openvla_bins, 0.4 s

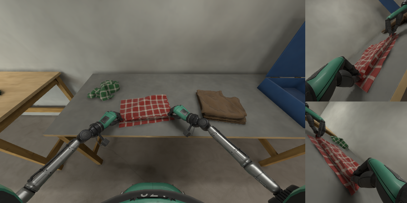R 118 88 678, -38 27 88, -54 -84 3, 0, tips 19 45 124, 22 55 127, 5 42 122, -12 47 122, -28 49 109. L -206 116 654, 28 23 93, -40 91 -10, 0, tips 13 -45 124, 22 -49 125, 4 -49 126, -12 -47 122, -28 -49 110. Base. Head 0 42. Camera 578, 0 -71 -71

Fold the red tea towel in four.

129 131 129 128 128 128 0 128 128 128 128 128 128 128 128 128 128 128 128 128 128 128 128 132 128 128 128 128 1 128 128 128 128 128 128 128 128 128 128 128 128 128 128 128 128 128 128 128 128
